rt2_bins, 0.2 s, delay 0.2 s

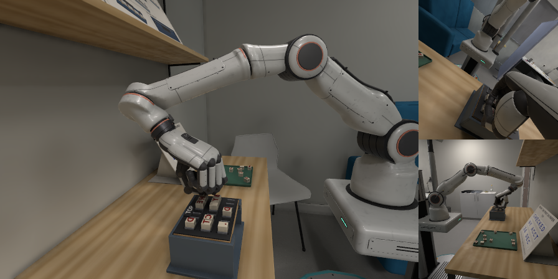R 559 199 102, -6 0 -100, -100 3 6, 0, tips 25 57 153, 27 74 155, 9 62 102, -14 57 91, -30 56 82. Base. Camera 418 679 379, 24 -94 -24, -97 -24 -3

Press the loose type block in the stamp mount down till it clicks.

0 128 128 128 128 128 128 255 128 128 128 128 128 128 128 128 127 128 129 126 127 129 127 128 128 128
